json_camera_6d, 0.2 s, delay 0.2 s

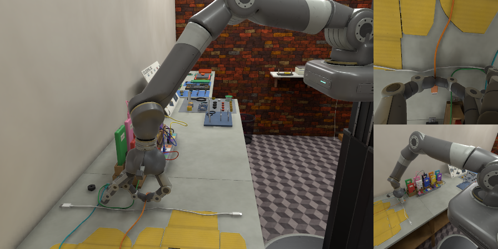R -123 226 875, -5 93 35, -99 -8 8, 0, tips 0 -13 157, 30 115 164, 0 8 161, -30 119 162. Base. Camera 1338, -1 -94 -34
{"arm": {"position": [-0.123, 0.226, 0.875], "rotation": [-0.100, 0.345, -0.933, -0.994, -0.084, 0.075], "gripper": 0.000, "thumb": [0.000, -0.013, 0.157], "index": [0.030, 0.115, 0.164], "middle": [0.000, 0.008, 0.161], "ring": [-0.030, 0.119, 0.162]}, "base": [0.000, 0.000, 0.000]}

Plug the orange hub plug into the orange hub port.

{"arm": {"position": [-0.123, 0.224, 0.875], "rotation": [-0.101, 0.346, -0.933, -0.994, -0.082, 0.077], "gripper": 0.000, "thumb": [0.000, -0.011, 0.156], "index": [0.030, 0.112, 0.167], "middle": [0.000, 0.003, 0.158], "ring": [-0.030, 0.115, 0.166]}, "base": [0.000, 0.000, 0.000]}
